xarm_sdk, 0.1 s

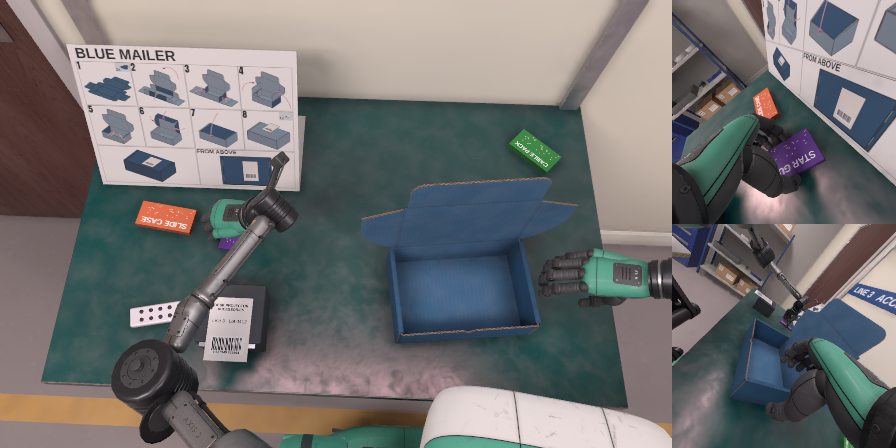R 400 -202 926, 5 33 -94, 16 93 34, 66, tips 14 6 125, 21 87 126, 4 87 126, -13 87 122, -28 89 109. L 568 394 795, 11 -1 -99, -16 -99 -1, 59, tips 15 -12 124, 21 -81 125, 4 -90 124, -13 -82 122, -28 -90 109. Base. Camera 111 173 1848, 40 2 -91, 4 -100 0
right.set_servo_cartesian([400.2, -202.2, 926.1, 160.3, -0.2, 170.4])
right.set_gripper_position(580)
right.move_thumb(14.5, 6.3, 124.5)
right.move_index(21.4, 87.1, 125.7)
right.move_middle(4.4, 86.5, 125.6)
right.move_ring(-12.6, 87.1, 121.9)
right.move_little(-27.7, 89.2, 109.0)
left.set_servo_cartesian([567.7, 393.7, 794.8, -179.4, -6.2, -9.5])
left.set_gripper_position(519)
left.move_thumb(15.4, -12.2, 124.3)
left.move_index(21.3, -81.2, 125.1)
left.move_middle(4.1, -90.3, 124.5)
left.move_ring(-12.5, -81.8, 121.7)
left.move_little(-27.6, -89.8, 109.0)
base.move(0.0, 0.0, 0.0)

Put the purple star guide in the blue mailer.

right.set_servo_cartesian([400.6, -202.1, 925.9, 160.4, -0.2, 170.4])
right.set_gripper_position(579)
right.move_thumb(14.5, 6.4, 124.5)
right.move_index(21.4, 87.3, 125.7)
right.move_middle(4.4, 86.7, 125.6)
right.move_ring(-12.6, 87.3, 122.0)
right.move_little(-27.9, 88.8, 108.7)
left.set_servo_cartesian([566.9, 392.5, 799.4, -180.2, -6.1, -9.5])
left.set_gripper_position(357)
left.move_thumb(16.3, -28.5, 122.4)
left.move_index(20.2, -70.0, 124.1)
left.move_middle(4.1, -81.3, 124.5)
left.move_ring(-12.5, -78.1, 120.8)
left.move_little(-27.5, -90.1, 109.0)
base.move(0.1, 0.0, 0.0)
